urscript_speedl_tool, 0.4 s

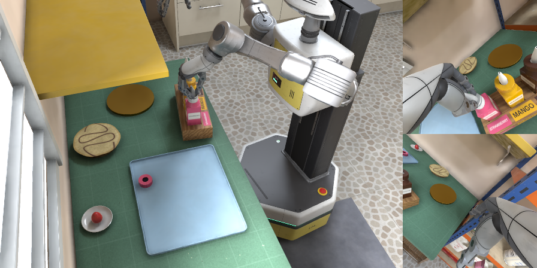R -106 751 1461, 0 100 0, -90 0 -44, 104, tips 9 -10 133, 25 112 135, 7 113 135, -11 113 131. L -33 804 998, 1 100 0, 99 -1 15, 9, tips 16 -35 134, 25 -61 136, 6 -59 136, -11 -54 132. Base. Camera 1815, 0 71 70, 100 0 0

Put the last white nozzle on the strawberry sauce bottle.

speedl(in_tool([0.000, 0.000, 0.000, 0.00, 0.00, 0.00]), a=5) # right
rq_move(0) # right
set_thumb([0.000, 0.000, 0.000]) # right
set_index([0.000, 0.000, 0.000]) # right
set_middle([0.000, 0.000, 0.000]) # right
set_ring([0.000, 0.000, 0.000]) # right
speedl(in_tool([0.000, 0.000, -0.014, 0.02, 0.00, 0.00]), a=5) # left
rq_move(227) # left
set_thumb([0.005, 0.017, 0.005]) # left
set_index([0.003, -0.016, 0.005]) # left
set_middle([0.000, -0.006, 0.001]) # left
set_ring([0.000, -0.005, 0.000]) # left
set_base([0.000, 0.000, 0.000])
